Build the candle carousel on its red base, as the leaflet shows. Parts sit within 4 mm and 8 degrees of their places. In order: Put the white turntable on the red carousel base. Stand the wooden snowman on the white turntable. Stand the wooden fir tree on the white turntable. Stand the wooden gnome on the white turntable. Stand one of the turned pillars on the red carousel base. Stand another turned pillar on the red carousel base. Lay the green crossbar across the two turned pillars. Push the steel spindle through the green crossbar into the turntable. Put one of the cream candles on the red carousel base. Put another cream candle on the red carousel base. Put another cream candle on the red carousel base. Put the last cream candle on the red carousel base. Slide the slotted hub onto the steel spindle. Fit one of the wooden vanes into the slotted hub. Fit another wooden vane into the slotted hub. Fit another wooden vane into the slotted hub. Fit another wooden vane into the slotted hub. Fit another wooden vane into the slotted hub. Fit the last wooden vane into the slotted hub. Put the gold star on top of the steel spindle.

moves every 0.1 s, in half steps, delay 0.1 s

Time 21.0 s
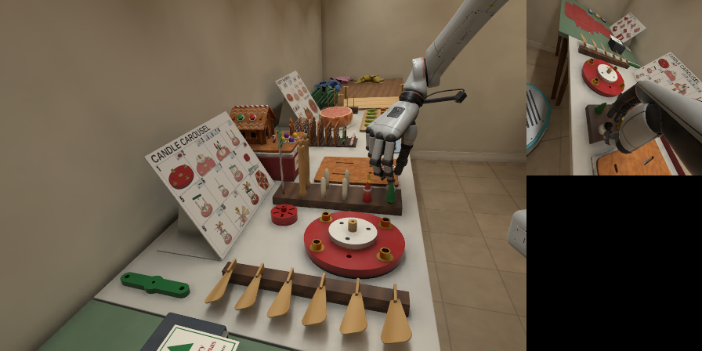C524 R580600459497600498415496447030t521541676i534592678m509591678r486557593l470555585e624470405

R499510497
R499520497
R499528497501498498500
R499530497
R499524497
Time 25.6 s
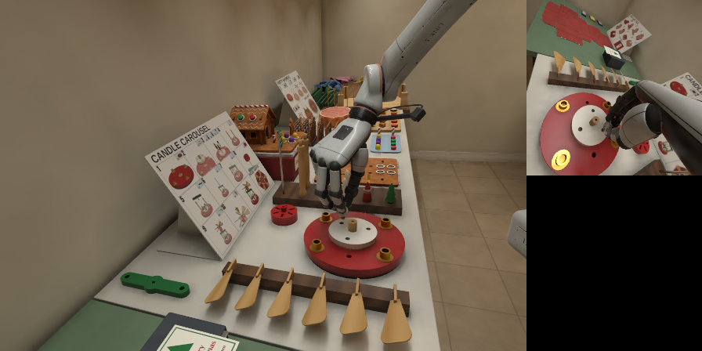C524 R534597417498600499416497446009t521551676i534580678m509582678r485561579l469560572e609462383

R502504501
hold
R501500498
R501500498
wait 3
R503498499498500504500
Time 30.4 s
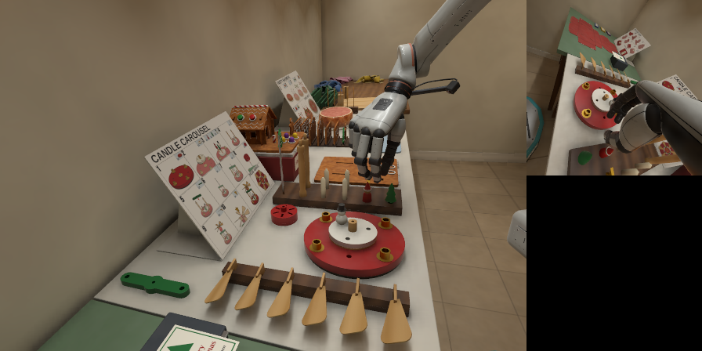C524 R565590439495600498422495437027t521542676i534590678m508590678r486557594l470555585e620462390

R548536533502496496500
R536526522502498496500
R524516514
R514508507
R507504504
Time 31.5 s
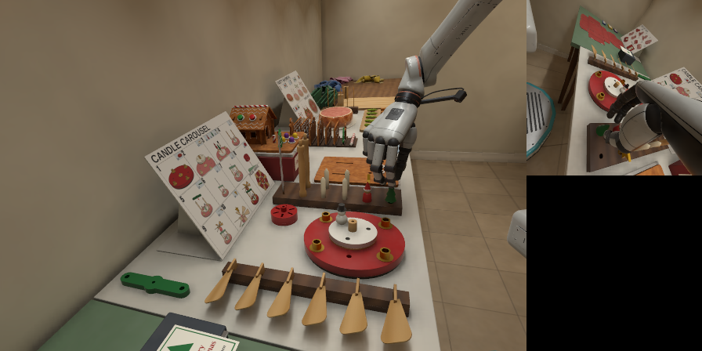C524 R574598445497600498423497436027t521542676i534590678m508590678r486557594l470555585e621466398

R503528499
R501530498
R501526498
R501518498501498498500
R501508498
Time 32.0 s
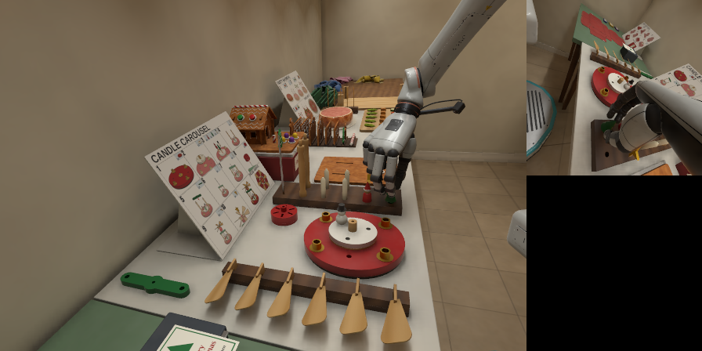C524 R575605445498600498424497435027t521542676i534590678m508590678r486557594l470555585e620469402

R500500500500500500500
Rt501502500i500498500m501497499
R501498498t501504500i500496500m501494499
Rm500495500
Rt500504500i500496500m500496500
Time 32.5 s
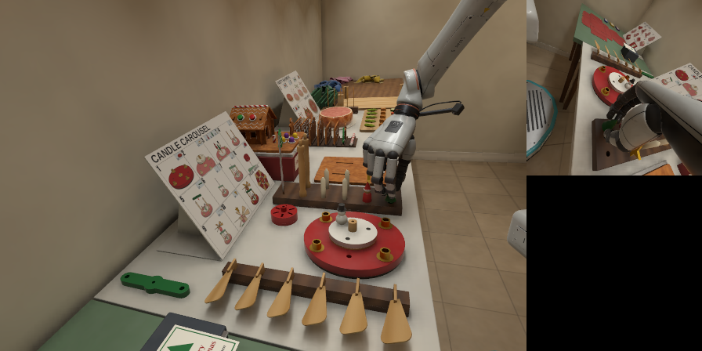C524 R575605446498600498424497435020t522546676i534587678m509586678r486557594l470555585e620469402

Rt500503500i500496500m500496500
Rt500503500i500496500m500495500
Rt500503500i500495500m500495500
Rt500503500i500495500m500495500
Rt499500500i499500500m500499500
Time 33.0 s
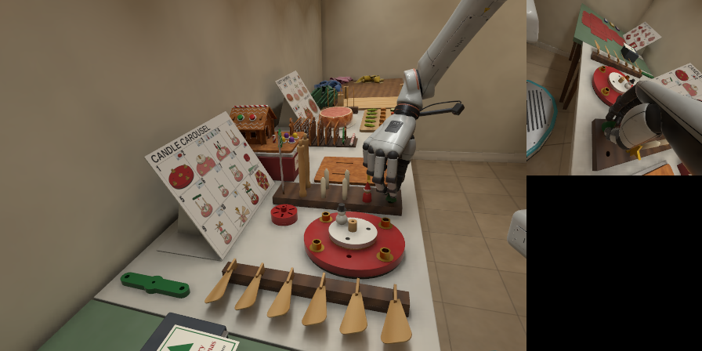C524 R575605445498600498424497435011t522549677i534581678m509580678r486557594l470555585e620469402

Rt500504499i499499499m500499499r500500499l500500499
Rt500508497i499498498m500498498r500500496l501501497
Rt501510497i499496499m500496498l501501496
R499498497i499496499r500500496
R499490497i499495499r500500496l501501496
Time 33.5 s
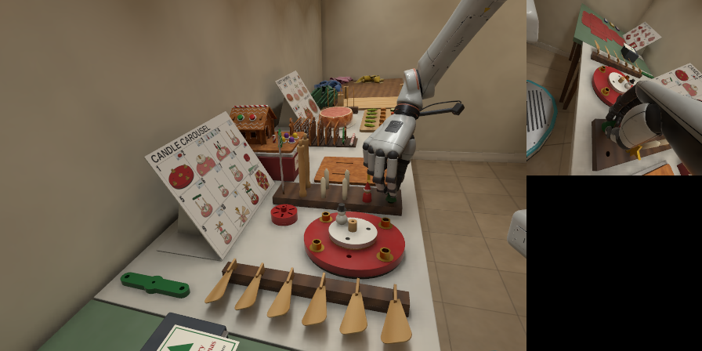C524 R575605445498600498424497435008t522552676i534582678m509579677r486557589l470556581e620469402

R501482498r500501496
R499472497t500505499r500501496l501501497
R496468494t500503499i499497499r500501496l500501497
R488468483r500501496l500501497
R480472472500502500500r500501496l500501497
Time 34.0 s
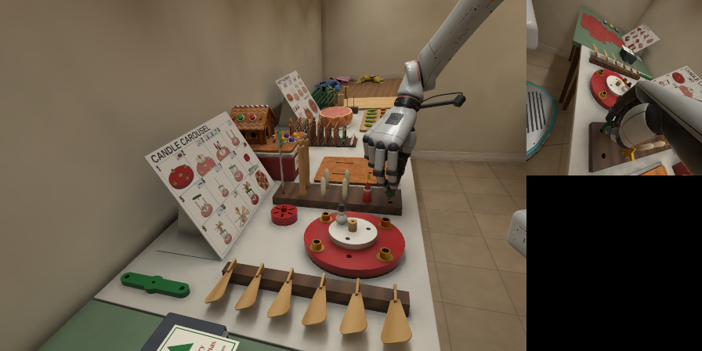C524 R574599445498600498424497435007t521551676i533581678m509579678r486558584l470558576e620467399

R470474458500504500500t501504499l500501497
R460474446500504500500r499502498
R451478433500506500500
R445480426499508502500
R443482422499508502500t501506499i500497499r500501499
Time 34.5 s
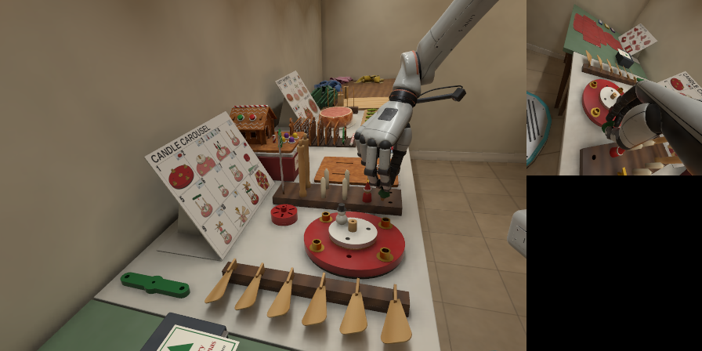C524 R562592428498600499420498440007t522551676i533581678m509579677r485560580l469559573e620460384

R445488426499506502500t501507499
R452494436498506504500t501507498i499496499m499496498
R458500445t501508498i499495499m499495498
R468506457498502504500
R477514466499502502500
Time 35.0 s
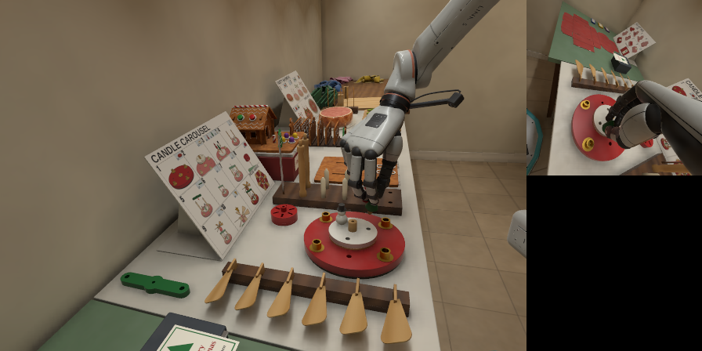C524 R550591412498600498418498443006t522552676i534581678m508579678r486561580l469559573e619457375

R487516482
R496516491
R499512497
R500508500
R500504500
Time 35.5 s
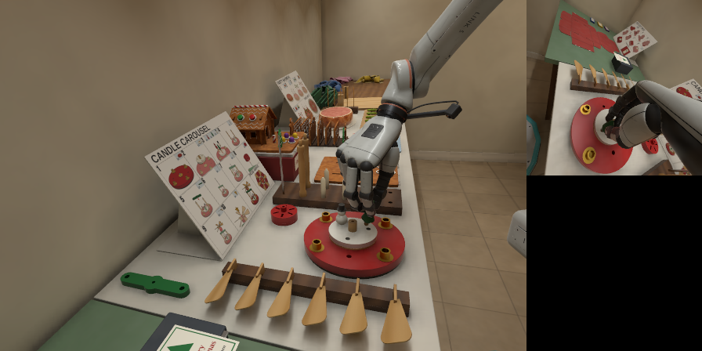C524 R548595409498600498417497444006t522552676i534580678m508578678r486561580l469559573e617458376

hold
hold
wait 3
R502500501
hold
hold
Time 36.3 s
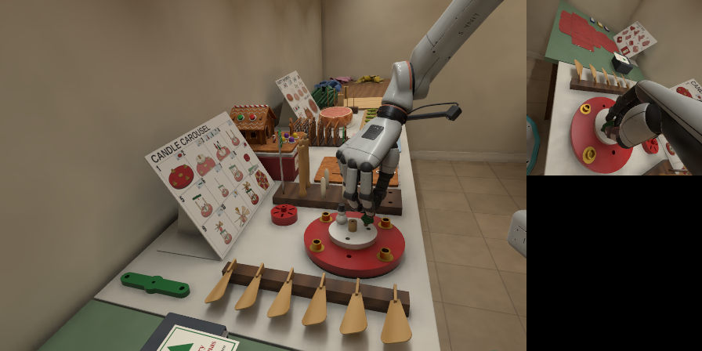C524 R548596409497600498417497444006t522552676i534580678m508578678r486561580l469559573e617458376

R500498500
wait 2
R500500500498500499500
R498500499496500496500
R497500501492500489500
R496500500490500488500
R495500502490500488500t500506498m500496498
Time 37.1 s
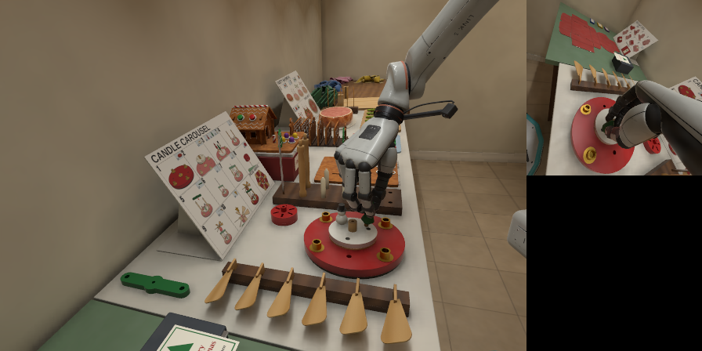C524 R548596409501600495417498444006t522552676i534580678m508578678r486561580l469559573e615459378

R497502501492500489500
hold
R498502499498500499500
R500504500
R500506500
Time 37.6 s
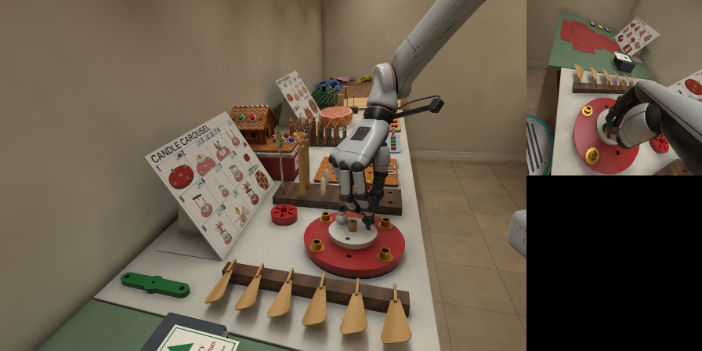C524 R547597409509599489417501444007t521552676i534580678m509578678r486561580l469559573e612461382

R501506498
R501506498
R503508499t500508498i499495498
Rm500497499
R501508498
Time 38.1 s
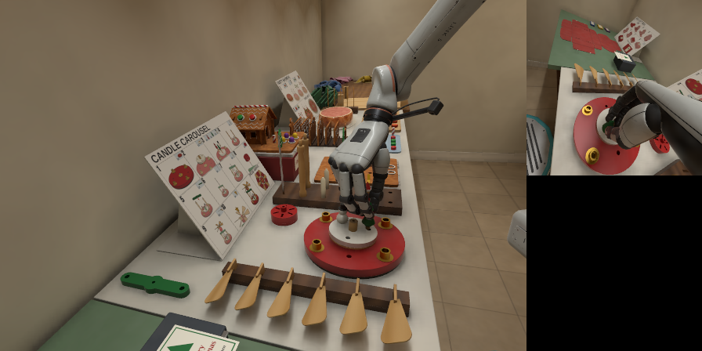C524 R547597410508599489417501444006t521551676i534579678m509577677r486561580l469559573e612461382

hold
hold
R501502498
R502496496
R502492496
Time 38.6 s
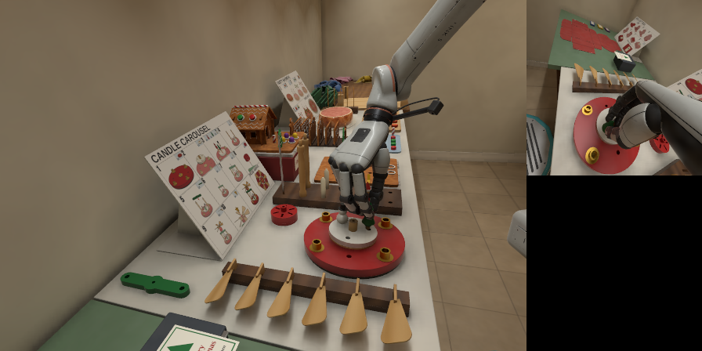C524 R547597409508599489417501444006t521552676i534579678m509578677r486561580l469559573e612461382

R501490498
hold
hold
R501498498
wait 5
Rt502508498
hold
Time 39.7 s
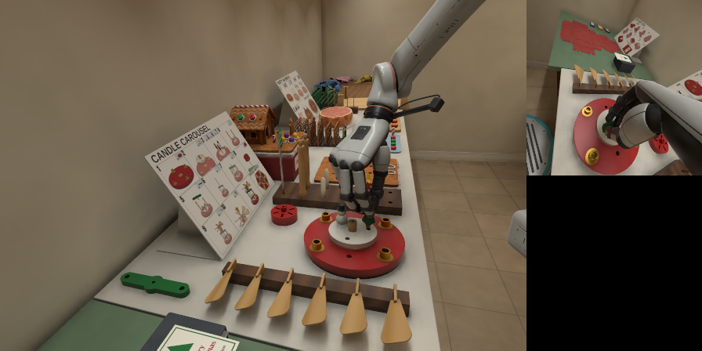C524 R547596409508599489417501444006t521552676i534579678m509578678r486561580l469559573e612460381

R500500500
R497500501499500497500
R497500501499500493500
R497500501497500492500t501505499i499497499m500498499
R498502499498500495500
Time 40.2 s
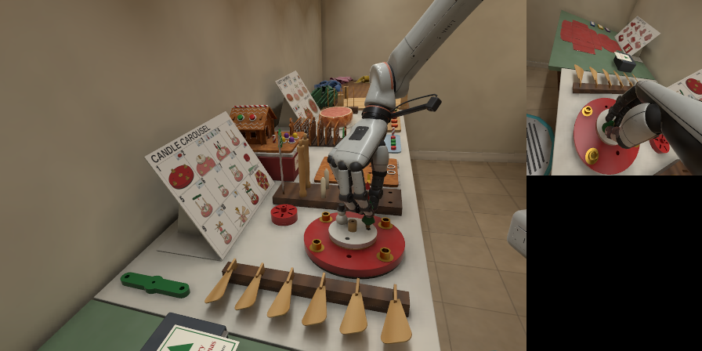C524 R547596409512599489417503444006t521552676i534580678m509578678r486561580l469559573e611461382

hold
R501504498
R501506498500500500500
R501508498
R500506500
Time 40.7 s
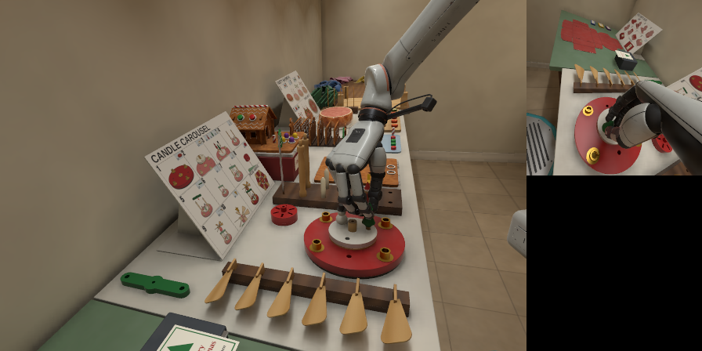C524 R547597409514598488417505444007t521551676i534580678m509578678r486561580l469559573e610462383

hold
R500502500
hold
hold
hold
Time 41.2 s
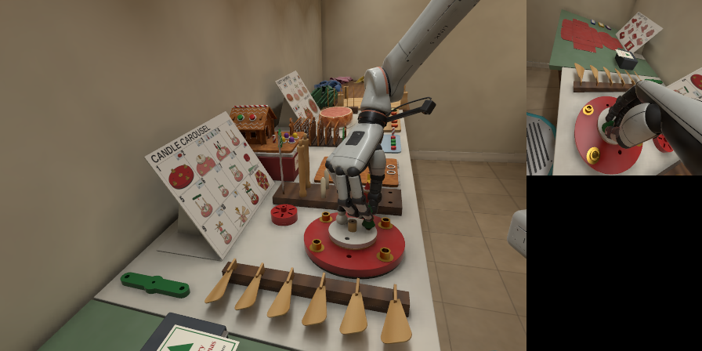C524 R546599409514598488417505444007t521551676i534580678m509578678r486561580l469559573e609462384

R503500499500498500500
R503502499500496500500
R500504500500494500500
R500506500500494500500
R502506501500494500500
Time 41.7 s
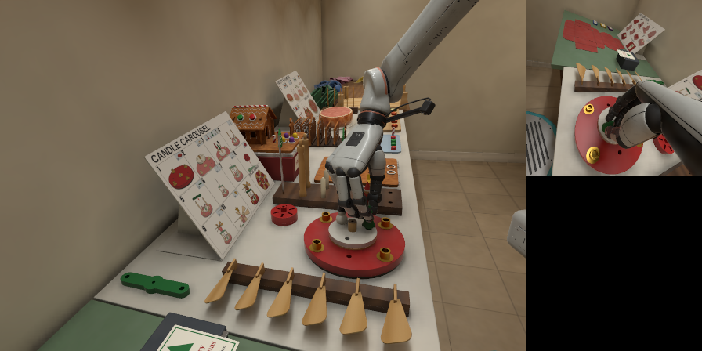C524 R546599410514598488419505441007t521551676i534580678m509578678r486561580l469559573e608463385

Rt501504499i499497499m500498499
R500502500500498500500t500501500i500499500m500499500
Rt500499500i500501500m500501500
Rt500499500i500502500m500502500
Rt500498500i500502500m500503500
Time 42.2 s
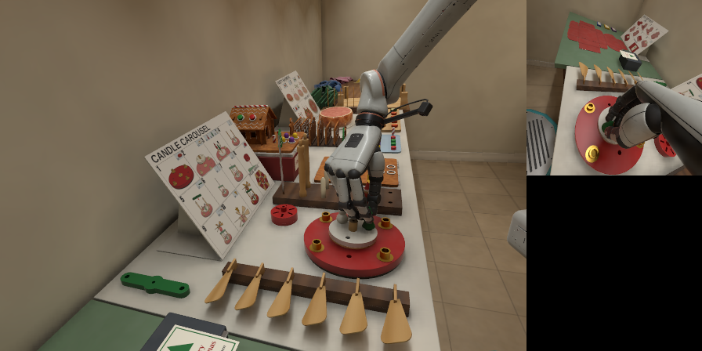C524 R546600410514598488421504439008t521550677i534580678m509578678r486561580l469559573e608463385

Rt500498500i500502500m500503500
Rt500494500i500505500m500508500r500499502l500499502
Ri500506500r500498506l500498505
Rt500497500m500507501r500498505
Ri500502500m500507502r500498509l501498508
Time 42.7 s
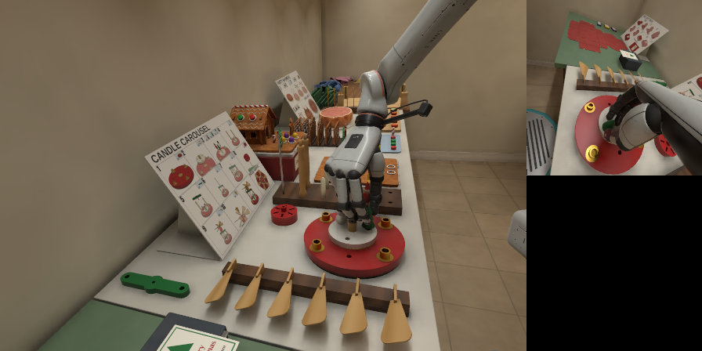C524 R547600410515598489421505439020t521544677i534588678m509583676r486559584l469557576e608464385

R499496497t500501500m501507502
R499486497m501508502r500499507l501499506
R500472500m501508503r500500503
R502460505502502501500m500503501r500500502
R507454513501504503500t500497500i500502500m500501500
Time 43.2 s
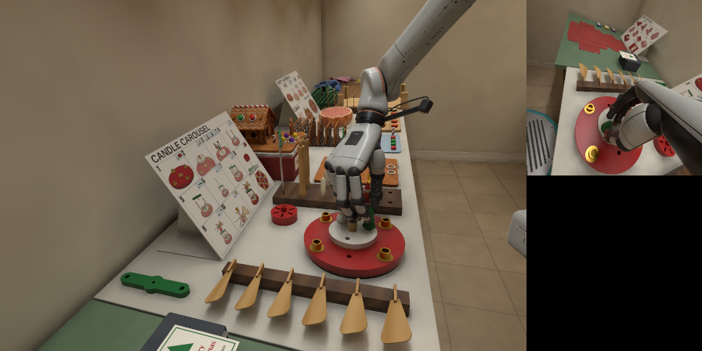C524 R547596410514598489421505439024t521545677i534589678m509592679r486557593l470555584e610462383

R511460523501506503500m500500499
R514470534503510504500m500500499
R521484548504514506500
R526498560505516507500
R530512575507520508500
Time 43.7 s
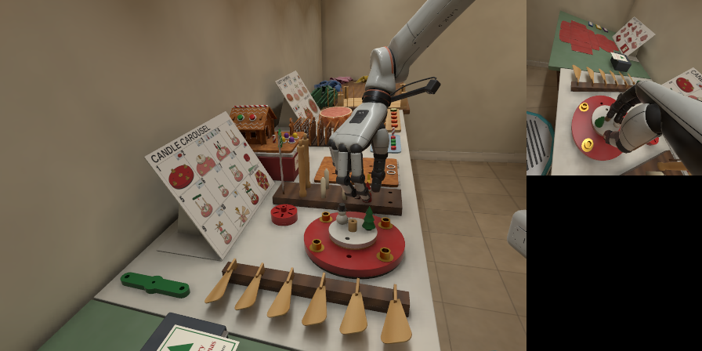C524 R550589420508599490415502447028t521542677i534590678m509591678r486557593l470555584e616460382

R533522581509524509500
R532528579511524510500
R530528573512522508500
R525526562511516505500
R519520552507510504500
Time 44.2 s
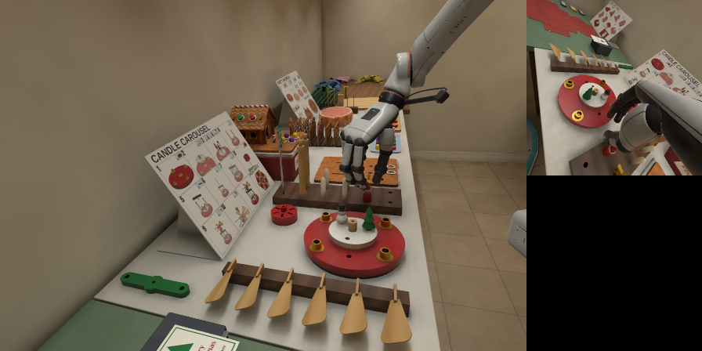C524 R557595442498600496406497466028t521542677i534591678m509591678r486557593l470555584e619463391

R513514538504506502500
R510508525
R505504512
R504502506503500499500
hold
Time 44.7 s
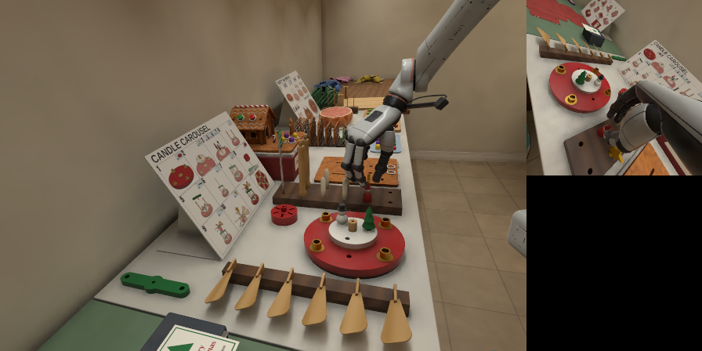C524 R560598450497600498405496470028t521542677i534590678m509591678r486557593l470555584e619465395

R500500500
hold
R501498498
hold
hold
R501510498502500501500
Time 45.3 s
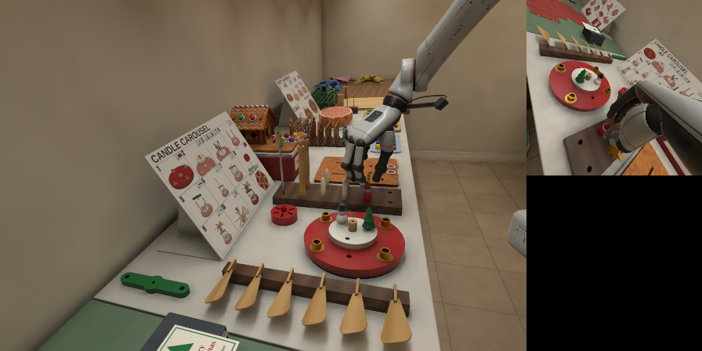C524 R560598451497600499405497470028t521542677i534590678m509591678r486557593l470555584e619465395

R502520496
R502528496
R501528498
R500524500
R500516500
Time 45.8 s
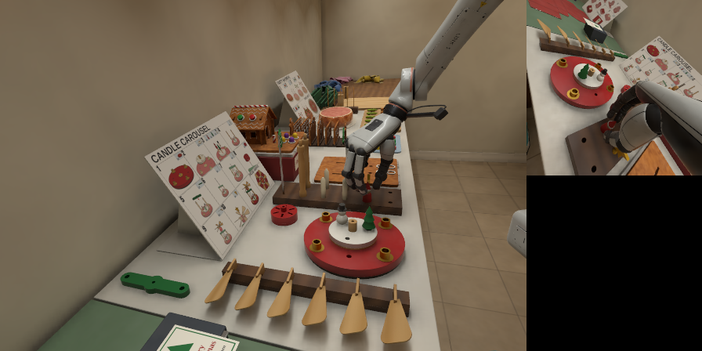C524 R560605450497600499405497470028t521542677i534591678m509591678r486557593l470555584e618468399

R501508498
hold
hold
Rt500504500i500497500m500498500
Rt500506500i500495500m500495500
Ri500495500
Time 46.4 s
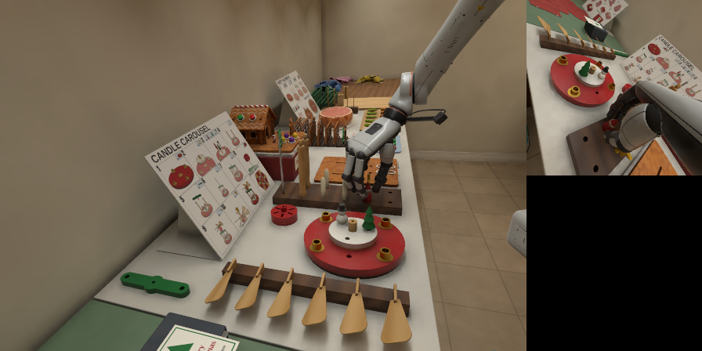C524 R560607450497600499405497470023t521545677i534588678m509589678r486557593l470555584e617468399

Rt500505500i500495500m500495500
Rt500505500i500495500m500495500
Rt500505500i500495500m500495500
Rt500505500i500494500m500495500
Rt500501500i499499500m499500500
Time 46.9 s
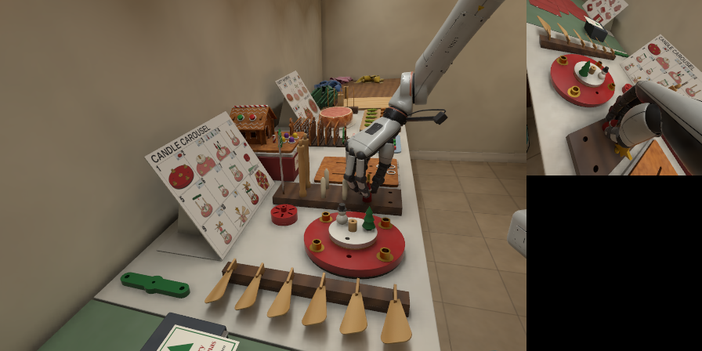C524 R560607450497600499405497470010t521551677i534581679m509583678r486557593l470555584e617468399

Rt501505498i499498499m499498499r500500499l500500499
Rt501509497i499497498m499497498r500500496l501500496
R499496497t501511497i499495498m500496498l501501496
R499488497t501509497r500500496l501501496
R501480498t501509497i499494498m500495498r500500496l501501496
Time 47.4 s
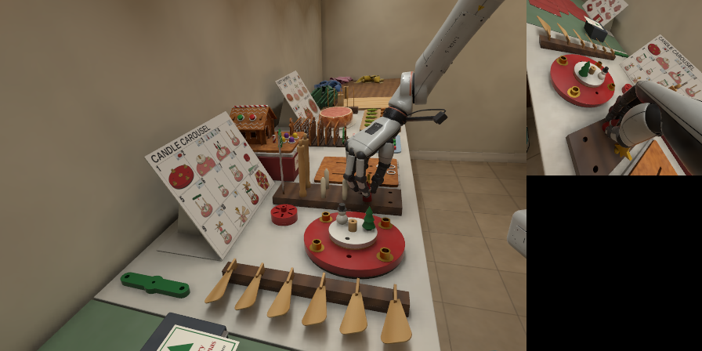C524 R560606450497600500405497470008t521553676i534581678m509583678r486557589l470556580e617467399

R499470497r500500496
R497462492r500501496l500501497
R491456482r500501496l500501497
R483454467
R473450451r499501496l500501497
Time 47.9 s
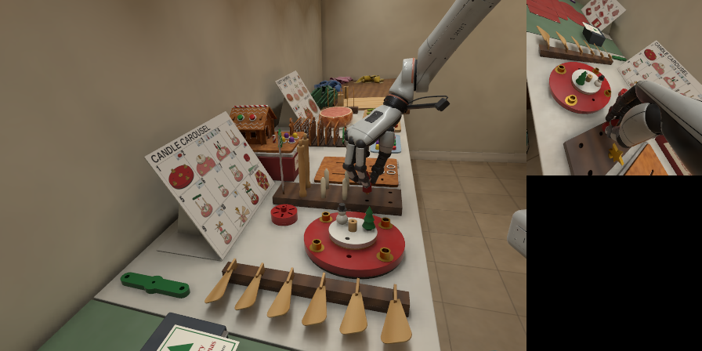C524 R558595447497600500405497470008t521553676i534581678m509583678r486558583l470558575e619463391

R466448438
R460452424
R458460419t500508498r500502498l500501499
R454472417
R455486420497500501500
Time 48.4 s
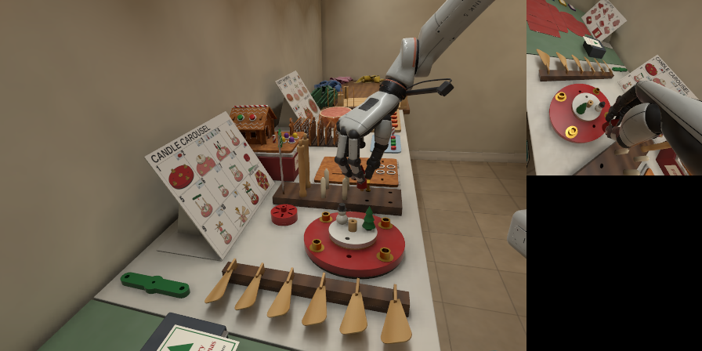C524 R547584427497600501405498470008t521553676i534580678m509583678r486560580l469559573e622456373

R456502418
R455516420
R461526427
R467532437
R475534452
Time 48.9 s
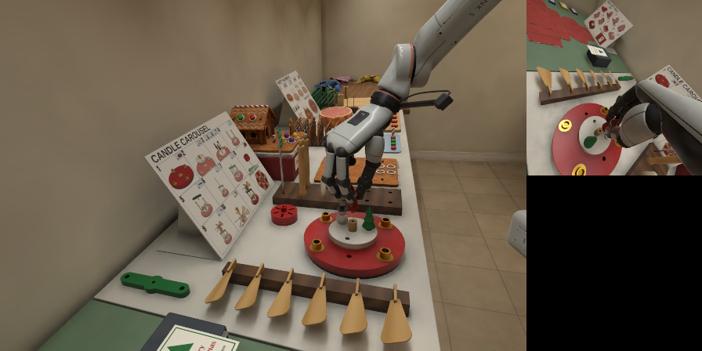C524 R537589406498600500405498470008t521553676i534580678m509583678r486560579l469559572e621455367

R483536467
R491530482
R496522494
R501514498
R500508500
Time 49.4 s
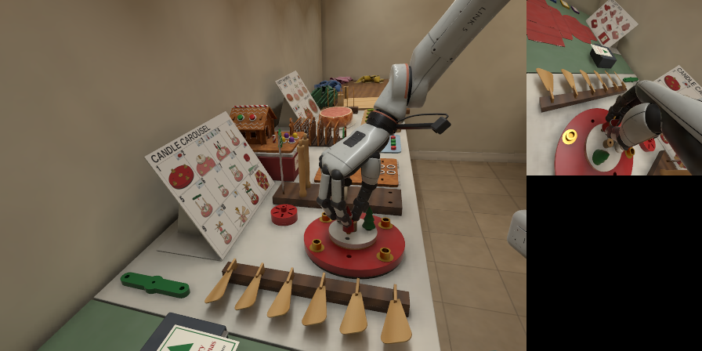C524 R534596401497600499405497470008t521553676i534580678m509583678r486560579l469559572e617456369

R500504500
hold
Rm500494497r499501500
hold
hold
R503500499501500503500
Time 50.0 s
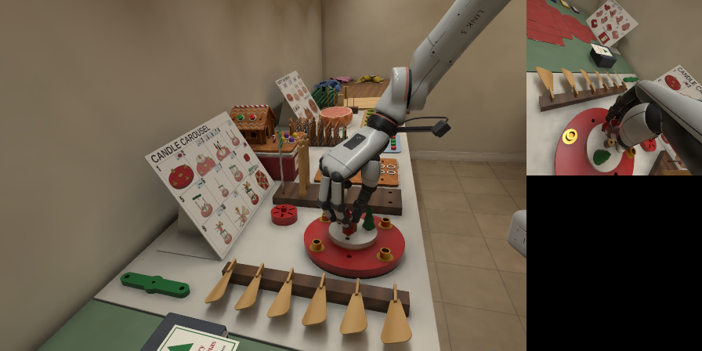C524 R534597401497600499405497470008t521552676i534580678m509583678r485561580l469559573e617456370

R503502499502500505500
R502502501503500508500
R502504501503500508500
R503506499
R503506499
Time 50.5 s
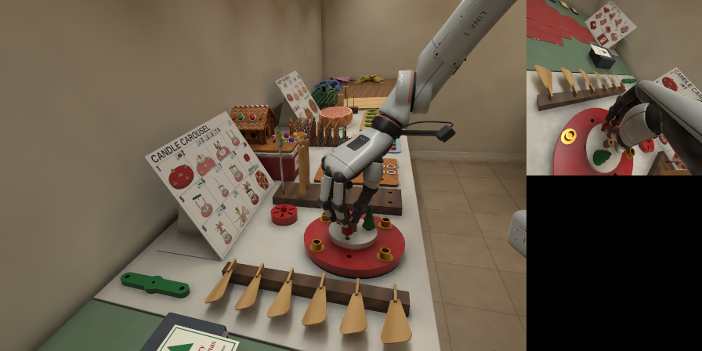C524 R534598401492600501405492470008t521552676i534580678m509583678r485561580l469559573e617456370

R502506501
R500506500
R500506500
R500506500502500501500
hold
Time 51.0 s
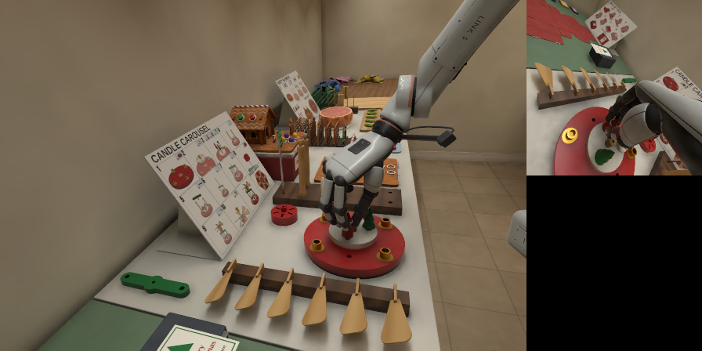C524 R534600401492600501405492470008t521552676i534580678m509583678r485561580l469559573e616457372

R501502498
hold
hold
hold
R501502498
R501506498
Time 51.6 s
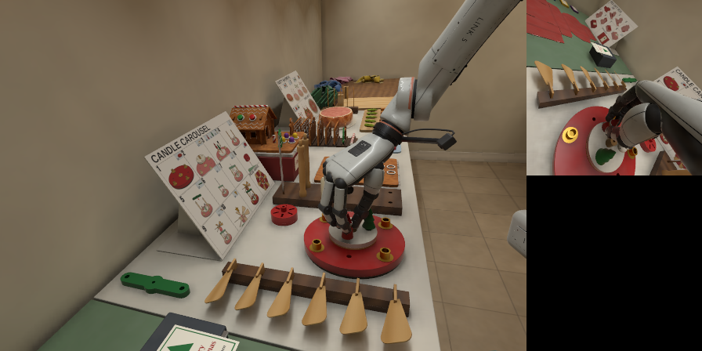C524 R534601401491600501405492470008t521552676i534580678m509583678r485561580l469559573e615457372

R501506498t502509498
R500506500t501507498i499497499m500495498
Rt500502499i500499499m500498499
Rt500499500i500501500m500501500
Rt500498500i500501500m500502500
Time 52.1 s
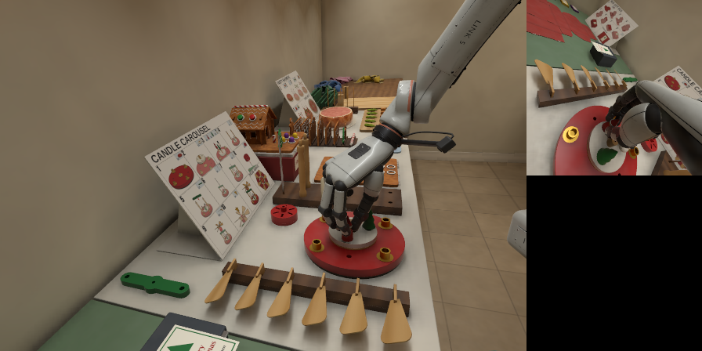C524 R534602401491600501405492470009t521552676i534581678m509583678r485561580l469559573e614457373

Rt500498500i500502500m500502500
Rt500497500i500502500m500503500
Rt500494500i500507500m500506500r500499502l500499502
Rt500493500i499508500m500506500r500498506l500500504
Rm500503500r500498505l501497507
Rt501497500r500498509l502496506
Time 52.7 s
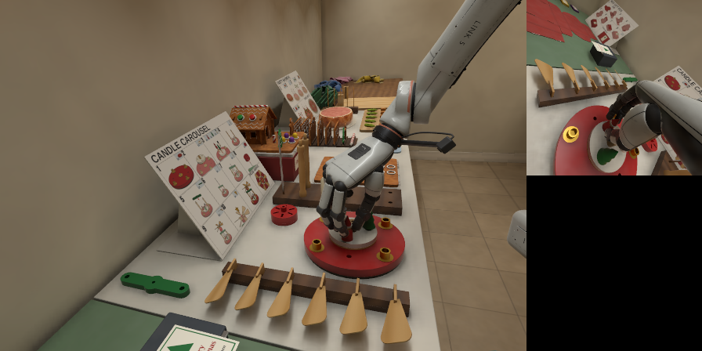C524 R534602401491600501405492470024t520544676i534589678m509590678r485559584l468559576e614457373

R503496499l501498506
R503486499r500499507l501498504
R500472500r500500503l501500503
R499456506r500500502l501500502
R498442513t500497500i500503500m500503500r500500501
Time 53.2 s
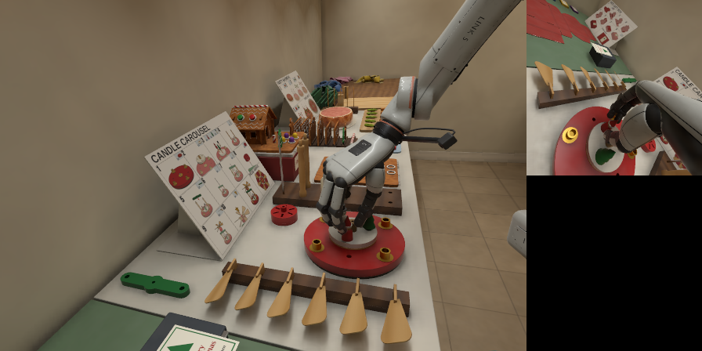C524 R534598401491600501405492470026t521543676i533590678m509590678r486557593l470555584e618456369

R496428530501502498500
R495422547
R494426562499502497500
R492428574497504496500
R489436584497506496500
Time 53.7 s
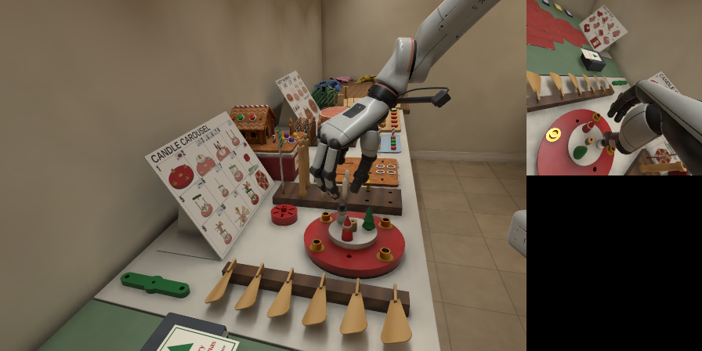C524 R532578413492600502404493472032t521540676i534593678m509593678r486557594l470555584e624454366

R488444588499506497500
R488450592499504497500
R488456592499504497500
R488462597501506498500
R488470597501506498500
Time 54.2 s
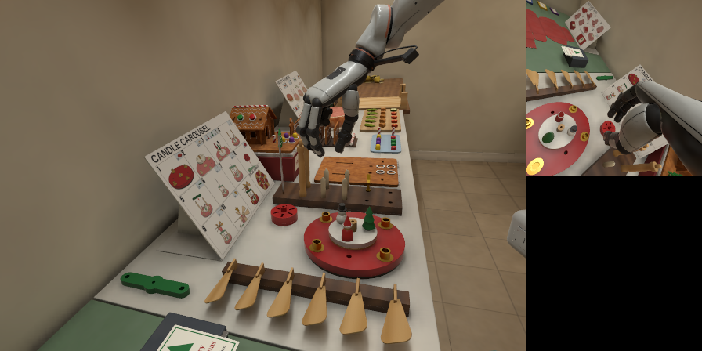C524 R529565435494600500403494476032t521540676i534593678m509593678r486557594l470555584e619457374

R486476600501506498500
R486486600501506498500
R487496598
R488506595502504501500
R488518581502504501500
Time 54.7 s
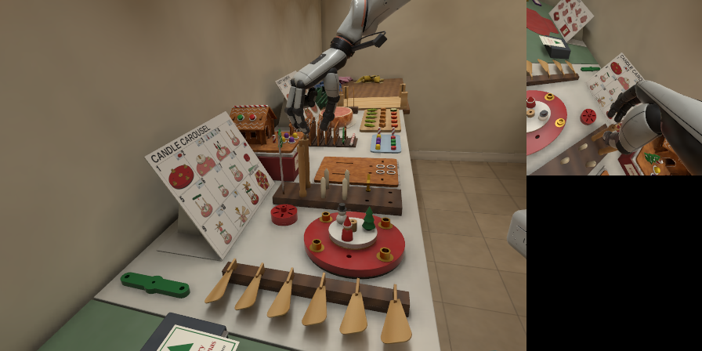C524 R524560465496600500402496480032t521540676i534593678m509593678r486557594l470555584e609468395

R492530565503504499500
R493540546
R496548531
R498556517
R500556504
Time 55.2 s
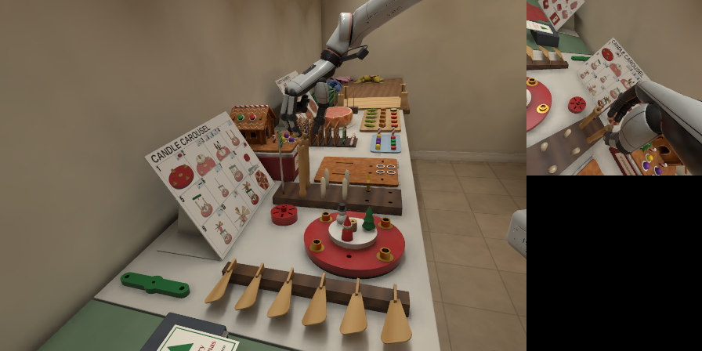C524 R522570480497600499402497482032t521540676i534593678m509593678r486557594l470555584e605476405

R501544498
R502528496
R502516496
R501510498
R501504498
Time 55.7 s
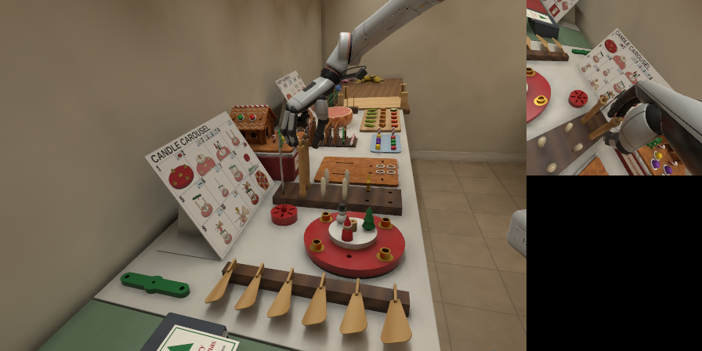C524 R522581481497600500402497483032t521540676i534593678m509593678r486557594l470555584e603479408

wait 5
R502498496
hold
hold
R501496498
hold
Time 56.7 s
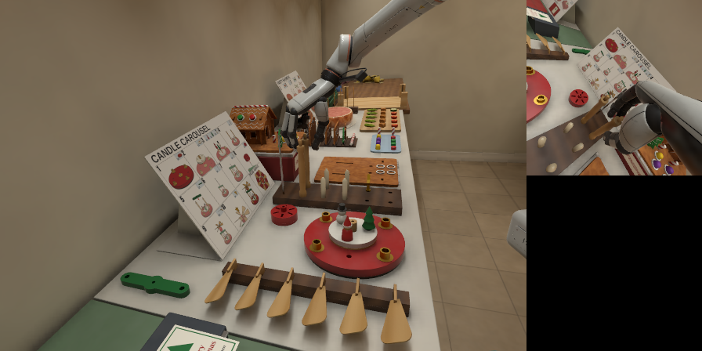C524 R522581480496600500402497483032t521540676i534593678m509593678r486557594l470555584e603479408

R501500498
R501508498
R501518498498502499500
R500526500
R500530500
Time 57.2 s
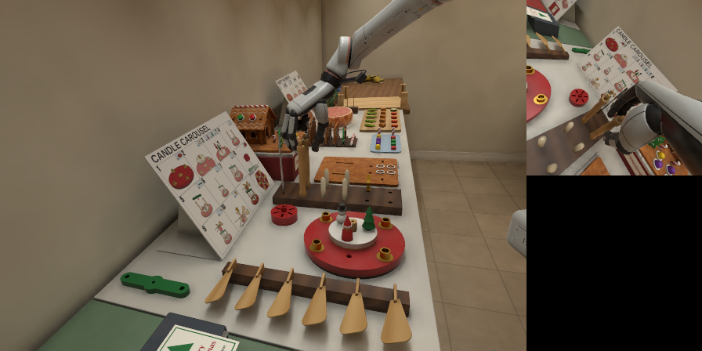C524 R522584480497600500401497483032t521540676i534593678m509593678r486557594l470555584e603481409

R501524498
R502518496
R501506498
hold
R503498499
